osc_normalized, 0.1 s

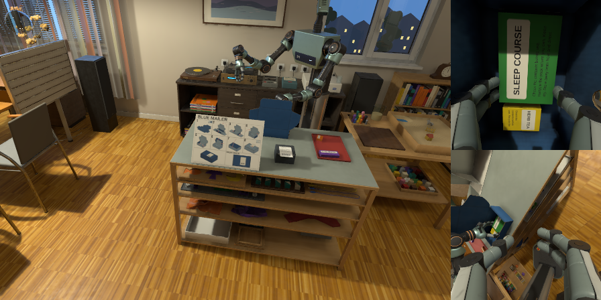R 602 -198 1096, 17 49 -85, 0 -87 -50, 38, tips 0 -28 145, 12 27 146, -12 27 147. L 551 218 835, 7 -7 -99, -65 -76 0, 85, tips 0 52 146, 12 -49 147, -12 -49 147. Base. Camera 1778 1536 1754, -44 -72 -54, -86 50 3

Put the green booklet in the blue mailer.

[0.000, 0.000, 0.000, 0.000, 0.000, 0.000, 0.40, 0.000, 0.000, 0.000, 0.000, 0.000, 0.000, 0.000, 0.000, 0.000, 0.000, 0.001, -0.017, 0.000, 0.000, 0.000, -0.11, 0.000, 0.000, 0.000, 0.000, 0.000, 0.000, 0.000, 0.000, 0.000, 0.000, 0.000, 0.000]
